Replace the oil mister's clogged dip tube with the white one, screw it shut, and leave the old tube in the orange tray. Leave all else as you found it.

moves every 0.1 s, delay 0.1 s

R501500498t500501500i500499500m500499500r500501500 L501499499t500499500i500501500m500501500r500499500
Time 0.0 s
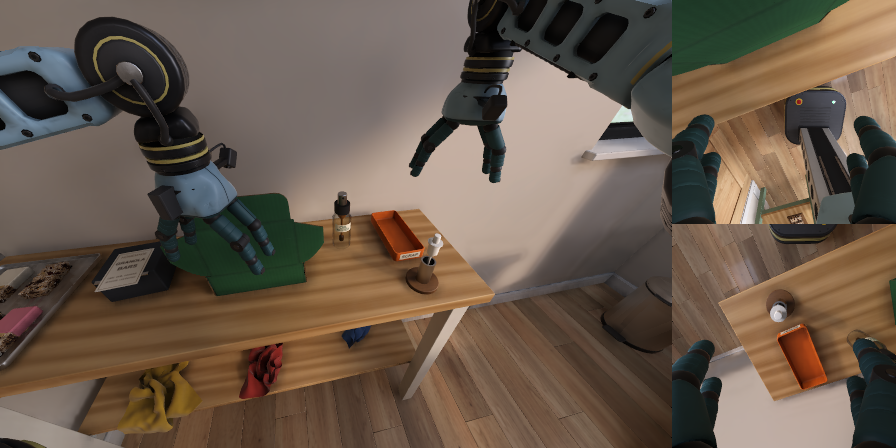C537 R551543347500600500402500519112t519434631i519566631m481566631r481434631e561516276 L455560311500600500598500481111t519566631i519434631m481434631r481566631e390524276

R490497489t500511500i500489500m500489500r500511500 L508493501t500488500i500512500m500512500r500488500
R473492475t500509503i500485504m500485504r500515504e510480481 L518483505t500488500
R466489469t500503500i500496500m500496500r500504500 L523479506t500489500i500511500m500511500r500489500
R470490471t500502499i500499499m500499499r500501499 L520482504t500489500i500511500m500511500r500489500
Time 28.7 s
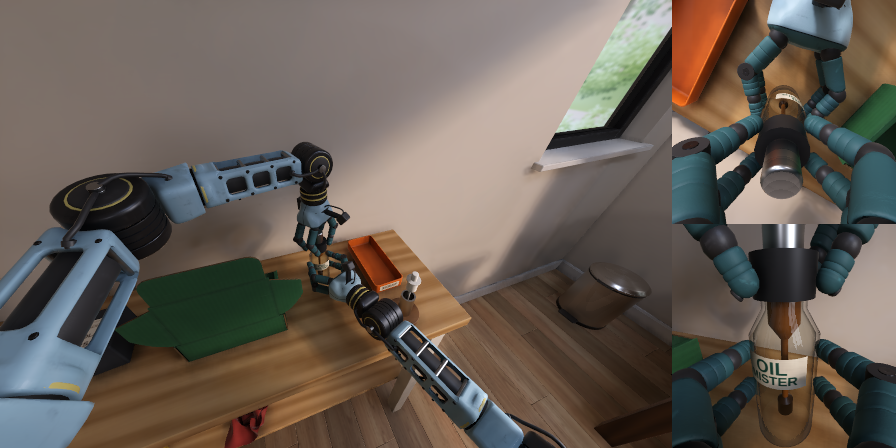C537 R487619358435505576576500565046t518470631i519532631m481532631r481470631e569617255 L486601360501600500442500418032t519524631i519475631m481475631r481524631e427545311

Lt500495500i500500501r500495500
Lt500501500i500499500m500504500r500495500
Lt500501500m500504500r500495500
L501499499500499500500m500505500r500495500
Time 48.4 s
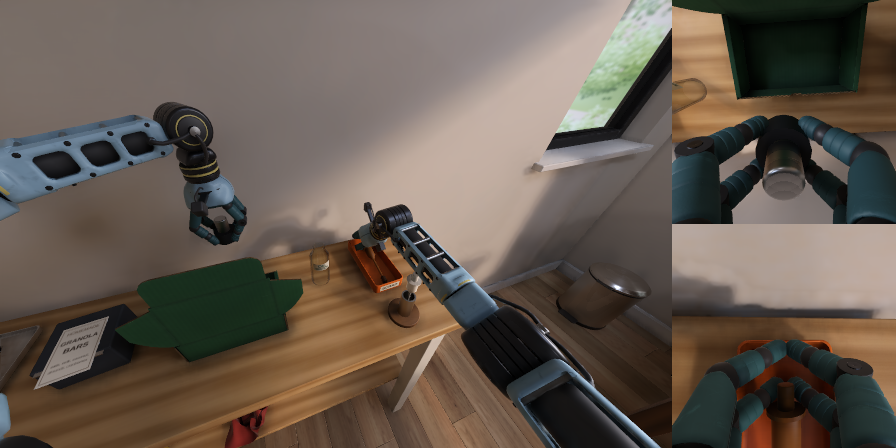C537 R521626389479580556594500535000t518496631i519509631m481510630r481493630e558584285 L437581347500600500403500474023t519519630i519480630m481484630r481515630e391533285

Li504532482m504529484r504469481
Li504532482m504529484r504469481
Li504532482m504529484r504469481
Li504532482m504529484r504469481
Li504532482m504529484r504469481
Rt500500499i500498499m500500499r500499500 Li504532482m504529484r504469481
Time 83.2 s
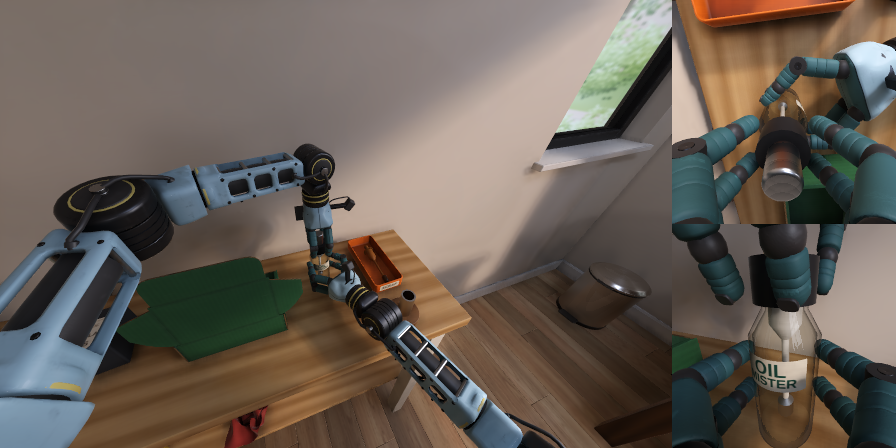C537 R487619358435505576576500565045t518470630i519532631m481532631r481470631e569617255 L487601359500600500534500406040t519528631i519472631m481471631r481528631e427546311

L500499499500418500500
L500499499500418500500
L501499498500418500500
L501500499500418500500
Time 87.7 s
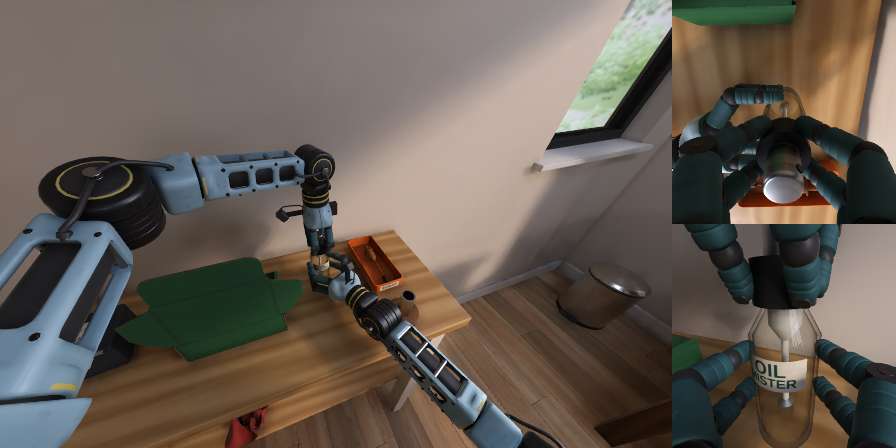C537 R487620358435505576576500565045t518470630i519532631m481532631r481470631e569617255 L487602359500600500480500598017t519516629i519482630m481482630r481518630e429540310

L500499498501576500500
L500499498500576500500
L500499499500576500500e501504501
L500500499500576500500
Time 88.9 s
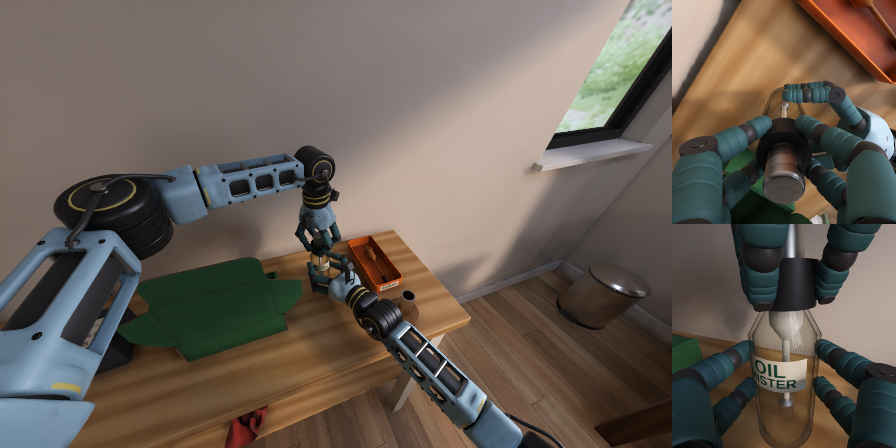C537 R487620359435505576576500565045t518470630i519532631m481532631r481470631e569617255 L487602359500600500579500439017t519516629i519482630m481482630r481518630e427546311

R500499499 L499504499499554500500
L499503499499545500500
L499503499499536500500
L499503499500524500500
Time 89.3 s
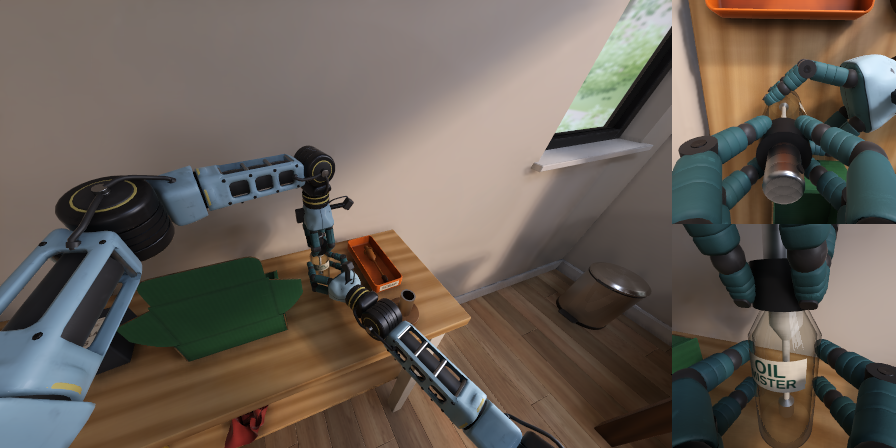C537 R487620359435505576576500565045t518470630i519532631m481532631r481470631e568617255 L487602359500600500530500405017t520516629i519482630m481482630r481518630e427546311

hold
hold
hold
hold
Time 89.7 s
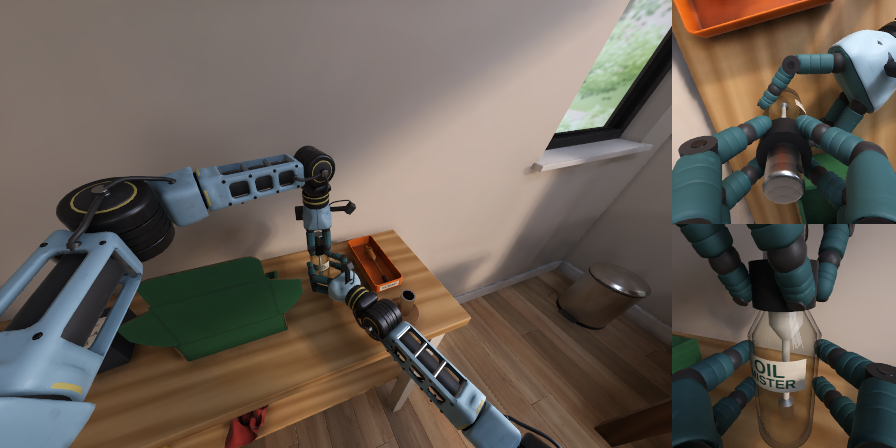C537 R487620359436505577577500564045t518470630i519531631m481532631r481470631e568618255 L487602359500600501510501401017t520516629i519482630m481482630r481518630e427546311

hold
L500503499499518500500
L500503499500535500500
L500503499500545500500t498475487i501542471m501540474r501458471
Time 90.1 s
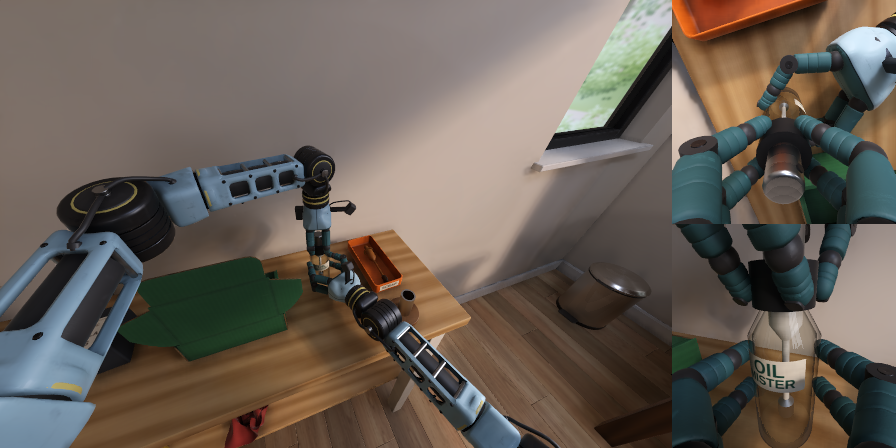C537 R487620359436505577577500564045t518470630i519531631m481532631r481470631e568618255 L487602359500600500503500400017t520516629i519482630m481482630r481518630e427547311

L499503499500544500500
Ri500454477r500547474 L499503499500532500500t498475486m500540473r500459472
hold
Ri500456478m500455477 L500503499
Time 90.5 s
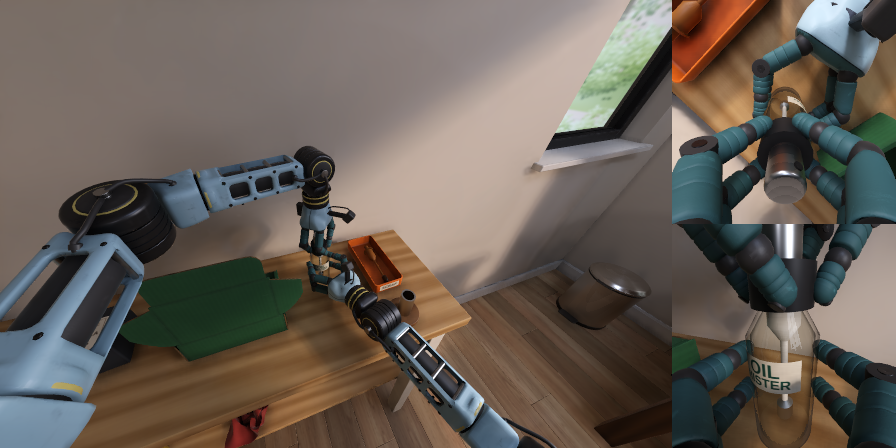C537 R487620359437505577577500563045t518469631i519530630m481530630r481469631e567618254 L487602359500600501464501407014t522514628i519483630m481485629r481518630e427547311

Lt495476487m500537475
hold
hold
L500503498499513500500
L500503498499523500500
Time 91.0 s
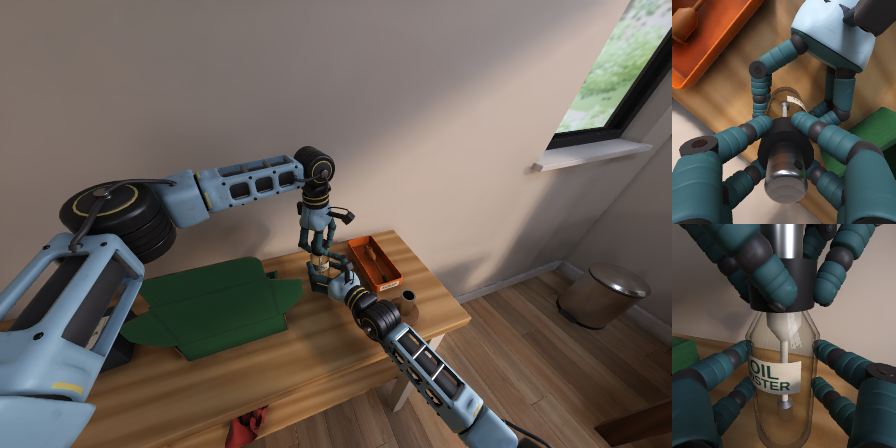C537 R487620359437505578578500563044t518469631i519530630m481530630r481469631e566618254 L487602359500600501460501408014t523513628i519483630m481485629r481518630e427548312

L500503498500530500500
L500503499500529501500
L499503499500522501500
Rt500531489i500457479m500457478r500548473
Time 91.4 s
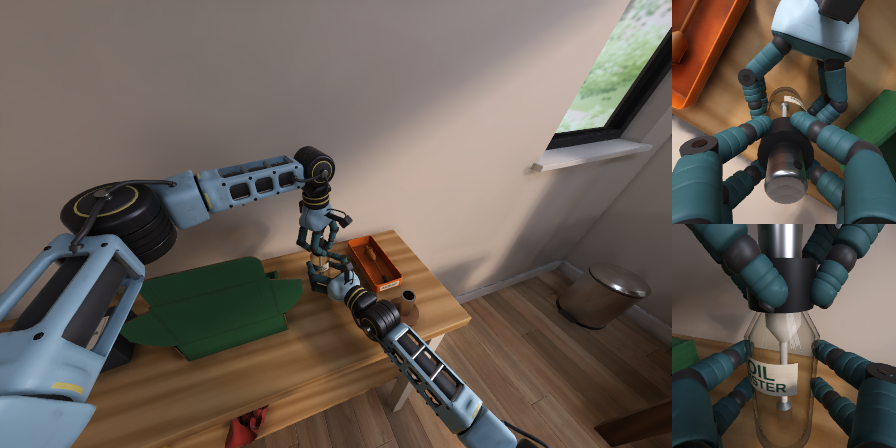C537 R487620359438505578578500562044t518469631i519529630m481529629r481469631e566619254 L487602359501600500441501419013t523512628i519483630m481486629r481518630e427548312

hold
hold
hold
Lt494478487i501542471m501535476r501459472
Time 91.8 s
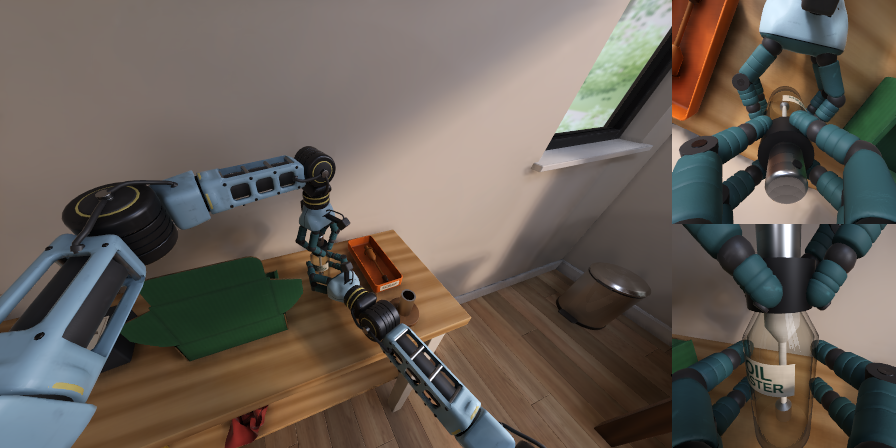C537 R487620359438505579579500562044t518468631i519529629m481529629r481468631e565619253 L487602359500600500435500424012t524512628i519483630m481486629r481518630e427548312

Rt500532489i500458481m500458480 L499502499t495482490i501534480m501528483r501467481
L499500499500504500500t498494498i500513496m500510496r500488496
L499497499500503500500t500501500i500499500m500499500r500501500
Lt499503500i500497500m500497500r500503500
Lt498505500i500496499m500495500r500505500
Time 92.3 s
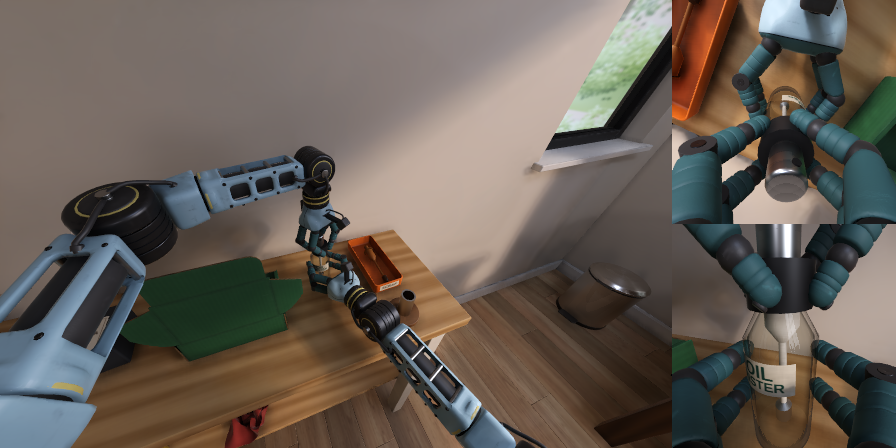C537 R487620359438505578578500562044t519469631i519529629m481529629r481468631e565619253 L487602359500600500434500425015t525512628i519481631m481486629r481519630e427548312

Lt496521502i500484500m500480501r500517500
Ri500456479m500456478r500547473 Lt495528502i500479500m500474501r500517501
L501499499500500500500t495525501m500479501r500513501
Ri500455478m500454477 L501499499t497509500i500493500m500491500
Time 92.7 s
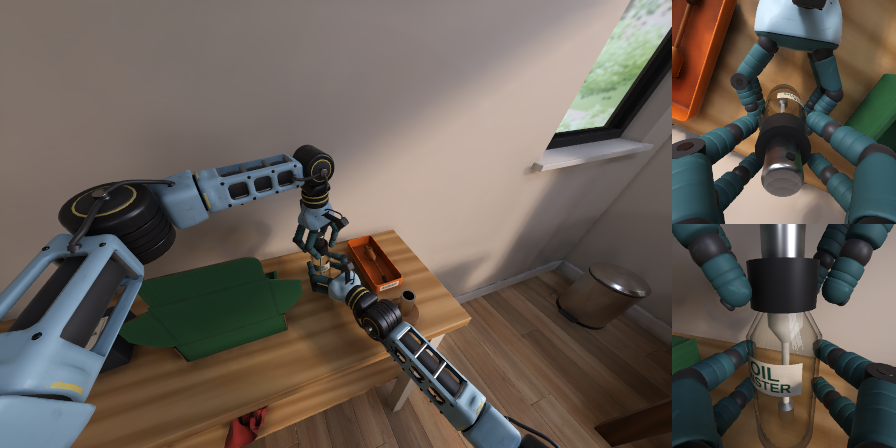C537 R487619358436505577577500564044t518471631i519530630m481531630r481470631e568618254 L487602359500600500433500426047t522531630i519467631m481470631r481532631e426548311

Lt499499500i500501500m500499500r500502500
Rt500523493i500464486m500464485r500537483 L500498499t500498500i500500501m500499500r500503499
Rt500508498i500487497m500487497r500514496 L500491499i500499500r500503499
Rt500499500i500501500m500501500r500499500 L500481499i500499500r500502500
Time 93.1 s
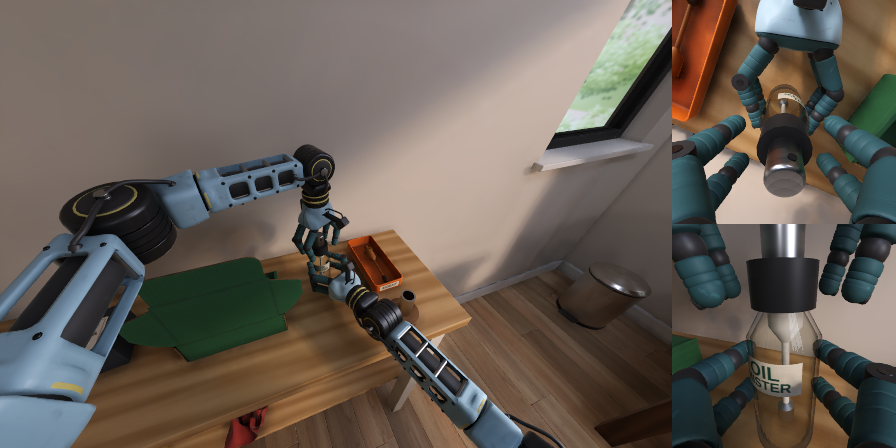C537 R487619358435505576576500565044t518470631i519530630m481531630r481470631e569617255 L487602359500600500433500426063t519540631i519461631m481460631r481538631e427548311

Rt500497500i500503500m500503500r500497500 L500469498
Rt500495500i500504500m500504500r500496500 L500460498e505481497
Rt500483500i500516500m500517500r500483500 L499454496
R502499497t500484500i500516500m500517500 L498451493
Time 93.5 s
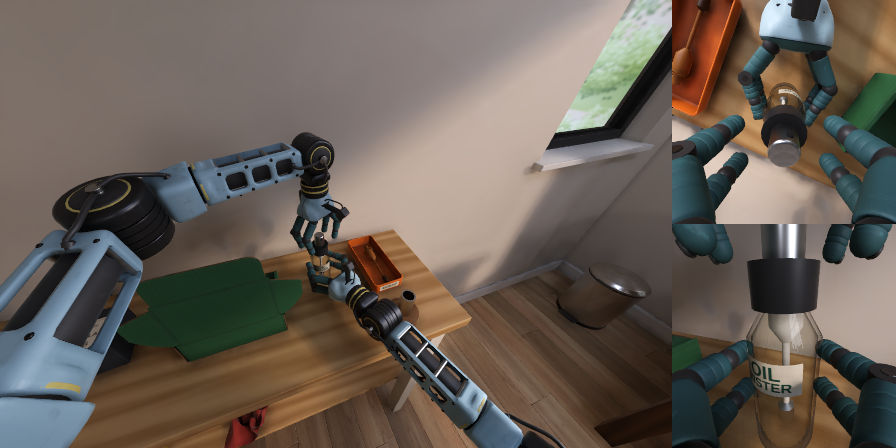C537 R487619358435505576576500565051t518467631i519534630m481534630r481467631e569617255 L487594359500600500433500426064t519540631i519460631m481460631r481540631e427545311

R510499488t500489500i500511500m500511500r500488500 L495451484
R519498477t500497500i500504500m500503500r500496500 L491454473
R526497468r500499500e522509469 L486459462
R531495464 L483464456
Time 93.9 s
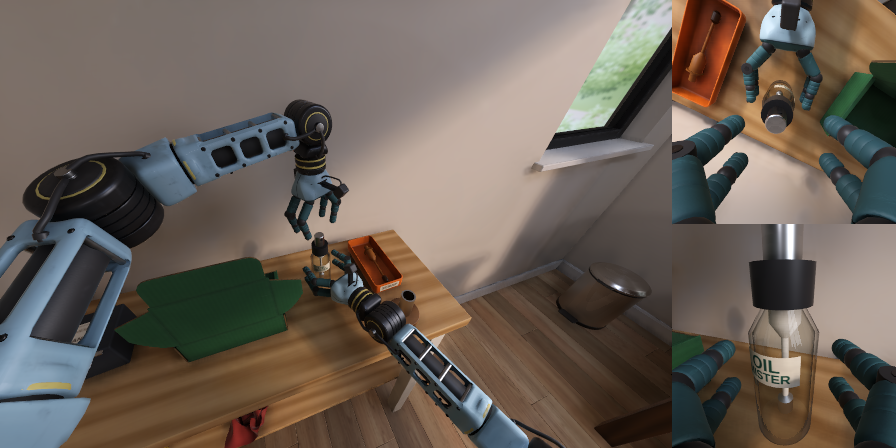C537 R489619356435505576576500565080t518452631i519548631m481549630r481452631e571618252 L486579355501600500433501426064t519540631i519460631m481460631r481540631e426538308

R535492463 L485473462
R538490465 L489483473
R532490473
R522492482 L498496493
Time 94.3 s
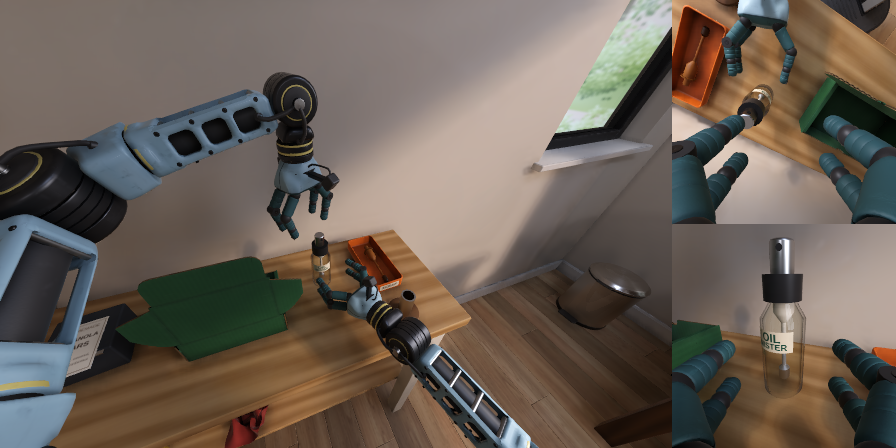C537 R500618345436505576576500565080t518452631i519548631m481548631r481452631e580620241 L481570344501600501433501426064t519540631i519460631m481460631r481540631e418535306

R512495490
hold
hold
hold
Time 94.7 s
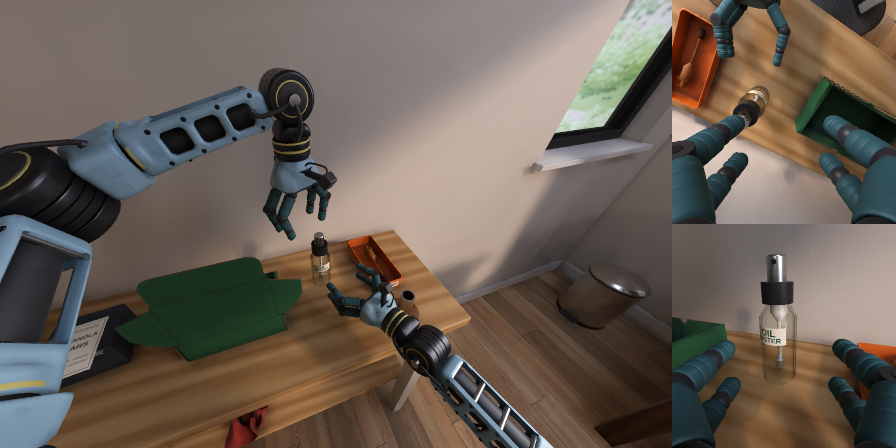C537 R505616341435505576576500565080t518452631i519548631m481548631r481452631e585619237 L480569343500600500433500426064t519540631i519460631m481460631r481540631e417535305

L500500499
hold
hold
hold
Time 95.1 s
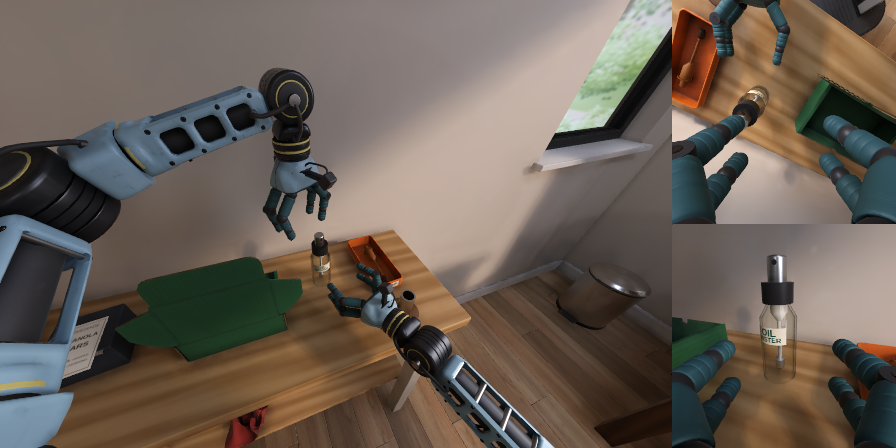C537 R505616341435505576576500565080t518452631i519548631m481548631r481452631e585619237 L480569343500600500433500426064t519540631i519460631m481460631r481540631e417535305

hold
hold
hold
hold
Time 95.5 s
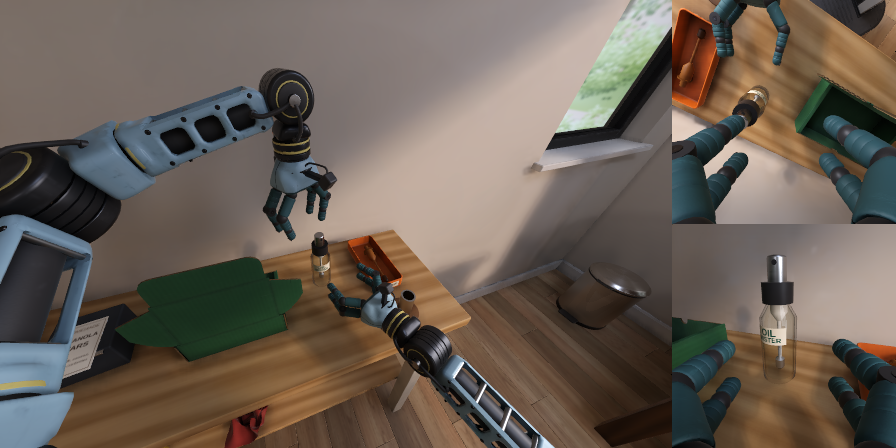C537 R505616341435505576576500565080t518452631i519548631m481548631r481452631e585619237 L480569343500600500433500426064t519540631i519460631m481460631r481540631e417535305

done
